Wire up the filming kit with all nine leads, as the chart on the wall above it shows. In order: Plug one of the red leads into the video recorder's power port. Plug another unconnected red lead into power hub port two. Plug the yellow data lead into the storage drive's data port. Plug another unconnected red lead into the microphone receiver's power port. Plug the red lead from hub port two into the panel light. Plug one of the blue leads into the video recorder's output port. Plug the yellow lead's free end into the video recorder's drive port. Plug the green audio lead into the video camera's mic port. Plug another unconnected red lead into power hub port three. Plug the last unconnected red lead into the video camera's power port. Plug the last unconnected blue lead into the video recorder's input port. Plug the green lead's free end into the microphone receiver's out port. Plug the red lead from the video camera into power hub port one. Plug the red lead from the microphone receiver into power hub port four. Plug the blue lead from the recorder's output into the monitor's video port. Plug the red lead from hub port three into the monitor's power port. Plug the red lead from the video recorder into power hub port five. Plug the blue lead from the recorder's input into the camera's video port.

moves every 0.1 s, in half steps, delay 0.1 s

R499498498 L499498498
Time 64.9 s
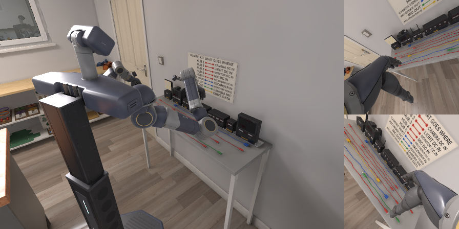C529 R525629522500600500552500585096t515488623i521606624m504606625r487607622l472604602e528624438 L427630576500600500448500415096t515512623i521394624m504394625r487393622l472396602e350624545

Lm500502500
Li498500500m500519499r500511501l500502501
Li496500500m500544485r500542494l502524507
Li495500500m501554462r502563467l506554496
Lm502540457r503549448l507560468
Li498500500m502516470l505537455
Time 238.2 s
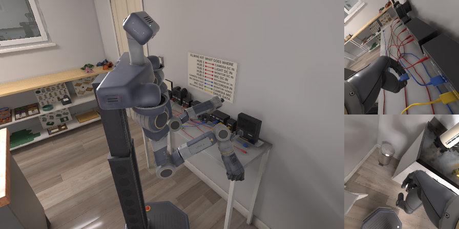C529 R559677416495597522550521416006t517532606i518562608m506543574r490540566l478539559e479657417 L549687556507599508567502426014t515468624i523439626m507439625r490458556l478459551e492654505

L550508537501494497500
L541500530
L527498520
L514498510
L508498504
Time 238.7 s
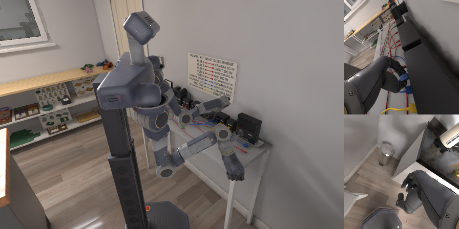C529 R559677416495597522550521416006t517532606i518562608m506543574r490540566l478539559e479657417 L562690566507599510571502430014t515468624i523439626m507439625r490458556l478459551e506647508

L507498502501502497500
L508498499501504497500
L511498500502506499500
L514498503503506497500
L517498506505504492500
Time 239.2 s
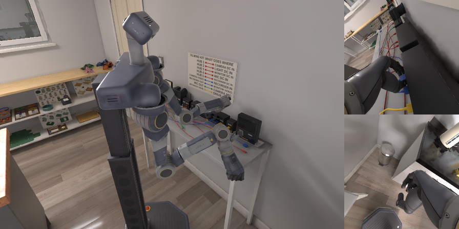C529 R559677416495597522550521416006t517532606i518562608m506543574r490540566l478539559e479657417 L563690566507599510570502428014t514467624i523439626m507439625r490458556l478459551e508647508

L518498508507504491500
L518498508507504491500t508469487i498519493m498517493r500499500
L518500508
L518498504t511470487m498518491
Lt509470487i498518493m499518492
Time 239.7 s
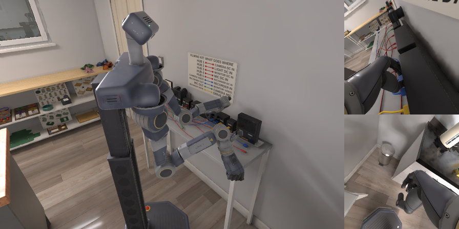C529 R559677416495597522550521416006t517532606i518562608m506543574r490540566l478539559e479657417 L565690568512598515569503427013t509466623i523439626m506437626r490457556l478459551e507647508

L517498504
hold
hold
L510498503
L500498500
L493500498
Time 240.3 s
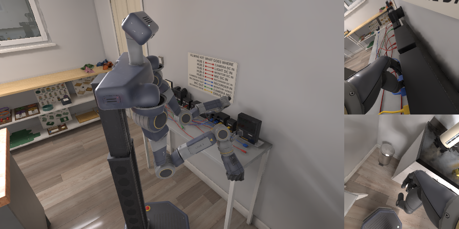C529 R559677416495597522550521416006t517532606i518562608m506543574r490540566l478539559e479657417 L565690568512598515569502427013t510466623i524439626m507437626r490457556l478459551e507647508

L489500498t506477491i498514495m499513494
L489500498t501492498i499504499m500505499
R496498500 Lt499500500i499499500m500499500
Lt499501500i499497500m500497500
Lt499502500i500496500m499496500
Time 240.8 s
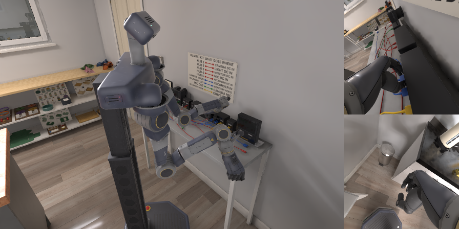C529 R559677416495597522550521416006t517532606i518562608m506543574r490540566l478539559e479657417 L564690568514598515568502426017t511469624i524438626m507436626r490457556l478459551e504649508

Lt499503499i500495500m500496500
Lt502504500i500495500m500495500r500501502l500500503
Lt504503500i500497500m500495500r500502506l500501503
L498498501r500501504l501502506
L497492499i500500499
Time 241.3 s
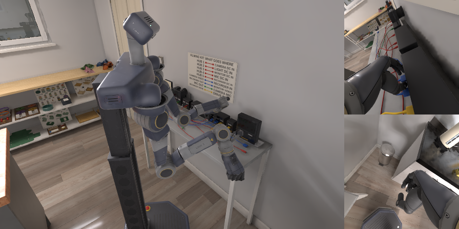C529 R559677416495597522550521416006t517532606i518562608m506543574r490540566l478539559e479657417 L563690568513598515568502427027t513474624i524432626m506431625r490459561l478460555e503649508

L492482496t501500500i500501499r500500502l500500503
L480472486m500501500l500500502
L467464476m500503500r500500502
L457470471500506500500t501500501r500500502
L452484475500514500500r500500502l500500501
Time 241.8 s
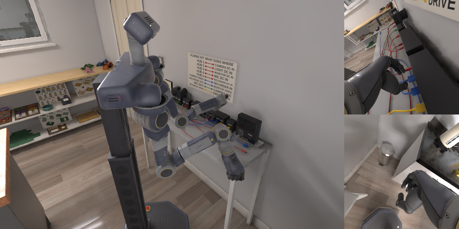C529 R559677416495597522550521416006t517532606i518562608m506543574r490540566l478539559e479657417 L558683564514598515567502426027t514474624i524433625m506431625r490459563l479461559e500651506

L450496487498532501500
L447500501497552503500r500501501
L443502508497564503500r500501501
L440502512497570503500r500501501
L440500512500572504500
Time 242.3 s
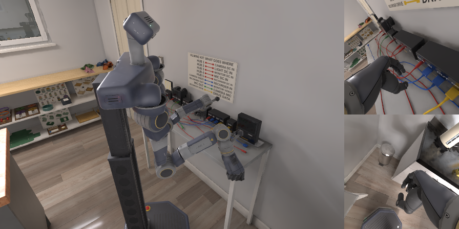C529 R559677416495597522550521416006t517532606i518562608m506543574r490540566l478539559e479657417 L544683562516598506530501405026t515474625i524433625m506432625r490460565l478461559e477658507

L441500509500572504500
L441500509500572504500
L443500508500572504500
L443500508501572504500
L442502511501574504500e428476497
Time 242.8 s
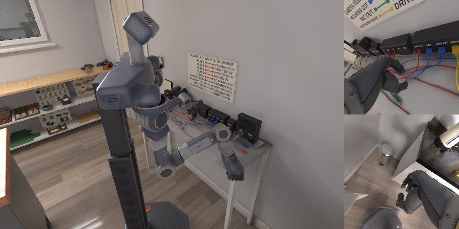C529 R559677416495597522550521416006t517532606i518562608m506543574r490540566l478539559e479657417 L528683565512599495462500407026t515474625i524433625m506432625r490460566l478460559e447656508

L442502511501574504500
L443500508503574503500
L443500508503572501500
L447500507503570501500
L457498505503558501500e467480538
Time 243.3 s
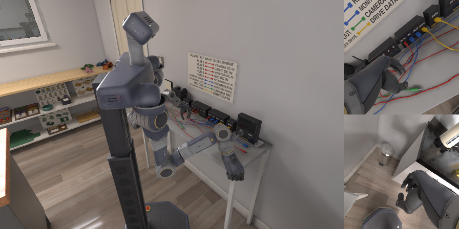C529 R559677416495597522550521416006t517532606i518562608m506543574r490540566l478539559e479657417 L511684568503600492409500458026t515474625i524433625m506432625r490460566l478460559e430649512

L467498504502544499500e474482533
L481500501502524499500e485490518
L493500498500508500500
L497500497
hold
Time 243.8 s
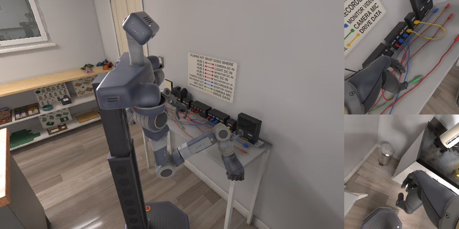C529 R559677416495597522550521416006t517532606i518562608m506543574r490540566l478539559e479658417 L507684569502600493402500478026t515474625i524433625m506432625r490460566l478460559e426646516

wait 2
Lt500501500i500498501m500501500
Lt500509501i499489502m499509494
Lt500522501i496475502m499519478
Lt500532499i494469499m499520463
Lt500529497i496475496m499511462
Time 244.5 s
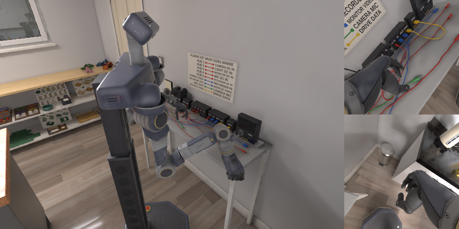C529 R559677416495597522550521416006t517532606i518562608m506543574r490540566l478539559e479658417 L507684568501600493402500478043t515489626i522414628m506448609r490460566l478460559e426646516

Lm500505476
Li498495498m501502491
Li496496498m501501494
Li497496498
L499506498t500492501i498508500
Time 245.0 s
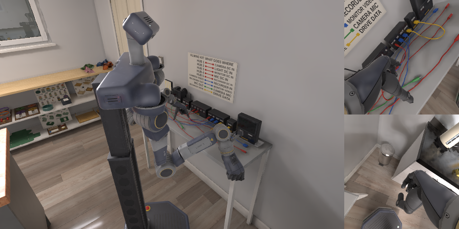C529 R559677416495597522550521416006t517532606i518562608m506543574r490540566l478539559e479658417 L507684568501600493402500478070t515512623i515398625m506456575r490460566l478460559e426646516

L499518498t500488501i499511500
L497532499t500486501i500511499
L497544499t500489496i500511489
L497540499t500489490i501512483
L497522499t501488483i501510485
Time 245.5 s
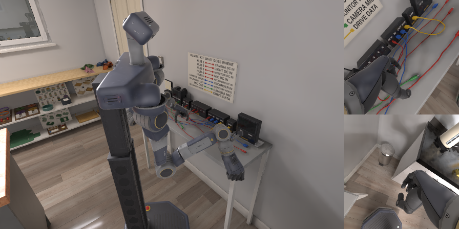C529 R559677416495597522550521416006t517532606i518562608m506543574r490540566l478539559e479658417 L507692568501600493402500478043t515495622i515417619m506456574r490460566l478460559e426647515

L497508499t501490486i502509492
Lt501488492i501510498
Lt501490497i502512500
Lt501489499i501510500
Li501505500
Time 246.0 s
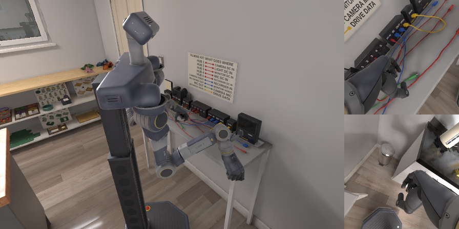C529 R559677416495597522550521416006t517532606i518562608m506543574r490540566l478539559e479658417 L507694568501600493402500478017t517477606i518434608m506456574r490460566l478460559e426647514

Lt500495500i500503500
Li500501500
Lt500501499i501506498m500500499r500500499l501500499
Lt500501500i500501500m500500501r500500501l501500500
Lt500497499i500503499m500501500r500499500
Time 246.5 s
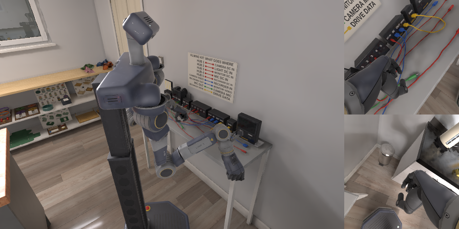C529 R559677416495597522550521416006t517532606i518562608m506543574r490540566l478539559e479658417 L507694568501600493402500478008t517471606i518440607m506456574r490460565l479461559e426647514

Lt501490497i501507497m500500497r500499498l500500498
Lt501499500i500499500m500499500r499500500l500501500
Lt500501502i499496502m500499501r500500501
Lt500503502m500500502
Ll500500501
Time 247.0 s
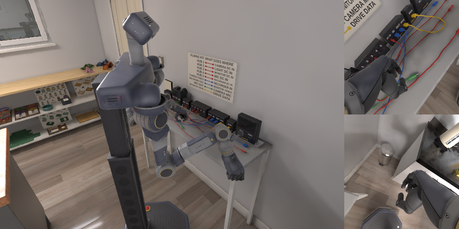C529 R559677416495597522550521416006t517532606i518562608m506543574r490540566l478539559e479658417 L507694568501600493402500478005t518467606i518439608m506456574r490460566l479461559e426647514

Li500499500
L499498498
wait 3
L498504490502502499500
L500514483502504499500
L501528485
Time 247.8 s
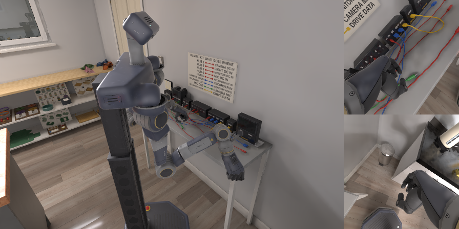C529 R559677416495597522550521416006t517532606i518562608m506543574r490540566l478539559e479658417 L507695567501600493402500479006t518468606i518438608m506456574r490459566l479461560e426646513

L498538490500502500500
L499538496
L499532498
L502518499
L504508500
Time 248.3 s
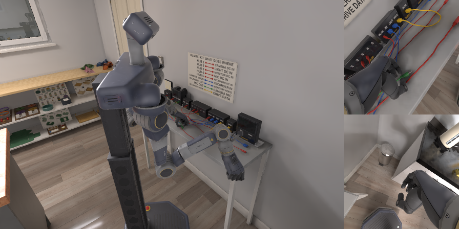C529 R559677416495597522550521416006t517532606i518562608m506543574r490540566l478539559e479658417 L507704566501600493402500480006t518468606i518438608m506456574r490459566l479461560e426647513

L504504500
L504504500
L504504499
L502504499t500496500i501504500
Lt500495500i501505500
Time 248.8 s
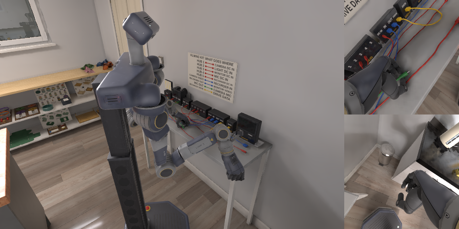C529 R559677416495597522550521416006t517532606i518562608m506543574r490540566l478539559e479658417 L509705566501600493402500480006t518468606i518438608m506456574r490459566l479461560e428648513

Li500505500
L497502499t500502500i499500500
Lt501489494i502511494m500500499r500500498l500499499
Lt503478485i505521485m500500497r500500497l501500497
Lt505471478i507526478l501500497
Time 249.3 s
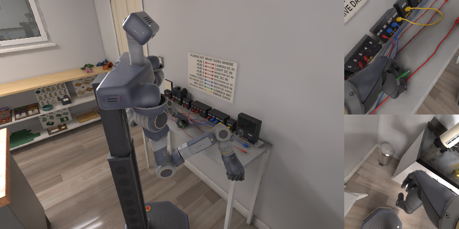C529 R559677416495597522550521416006t517532606i518562608m506543574r490540566l478539559e479658417 L509705566501600493402500480000t518464605i519443607m506457573r490459565l479461559e428648513

Lt505472479i506526478m500500497r500500497l501500497
Lm500500497r500500497l501500497
Lm500500497
Lt505473479m500500497r499500497l500500498
L499498498
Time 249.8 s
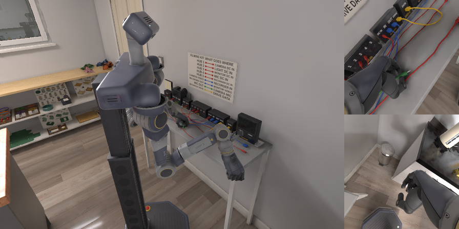C529 R559677416495597522550521416006t517532606i518562608m506543574r490540566l478539559e479658417 L509706566501600493402500480000t518462604i519443607m506456568r491460561l480461555e428648513

L500488500i507528478m500500497r500499497l500500498
L498472505
L489446528501494502500t505473479m500500497r500499498l500499498
L479428553501486502500
L471430581499468503500
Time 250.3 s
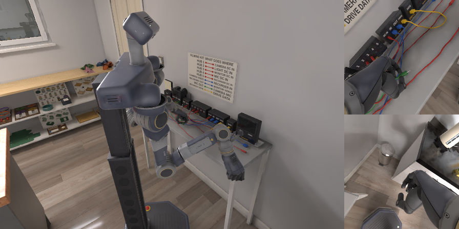C529 R559677416495597522550521416006t517532606i518562608m506543574r490540566l478539559e479658417 L507697570501600494403499477000t518462605i518443607m507456564r490459557l479460552e428648514

L463444606496450506500i507528477m500499499r500499499l500499499e526510540
L460468615495436508500e521504550
L459488620495430510500
L458496621496428508500
L457498619496426506500
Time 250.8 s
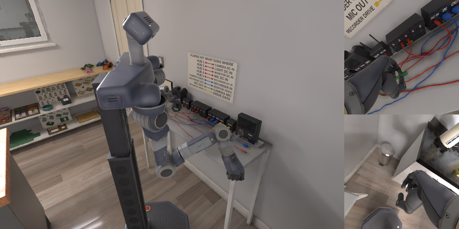C529 R559677416495597522550521416006t517532606i518562608m506543574r490540566l478539559e479657417 L497687600499599489428491431000t518461605i519443607m506455563r490458556l478459551e434649525

L461500602494426507500
L470500580494426507500
L481498548493426505500
L490498519493428503500
L494498502494428502500e533508513
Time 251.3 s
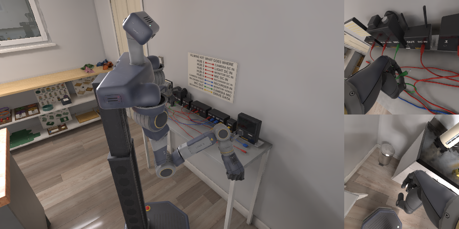C529 R559677416495597522550521416006t517532606i518562608m506543574r490540566l478539559e479657417 L490687621505598481489482402000t518461605i519443607m506455563r490458556l478459551e438645542

L497500497494428500500
L499500496491428499500
L499500498491432499500
L499498498495448498500
L497498497497464497500
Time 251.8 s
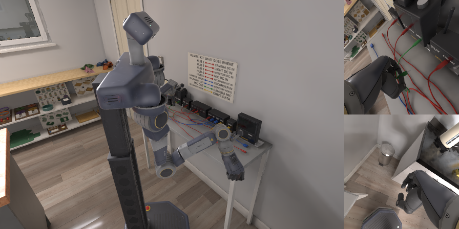C529 R559677416495597522550521416006t517532606i518562608m506543574r490540566l478539559e479658417 L491687621518597482550475417000t518461605i519443607m506455563r490458556l478459551e446646547

L497498497497480499500
hold
hold
hold
L506504504
L517510511
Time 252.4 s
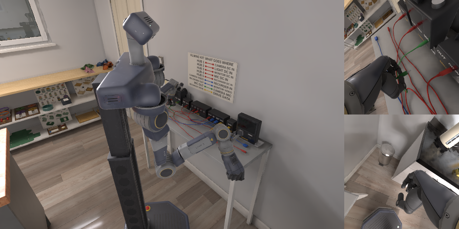C529 R559677416495597522550521416006t517532606i518562608m506543574r490540566l478539559e479658417 L491687621521596483560473425000t518461605i519443607m506455563r490458556l478459551e447646548

L530520519500498500500
L542528527500496500500
L549524533502496499500
L549518535
L544508531e533470541
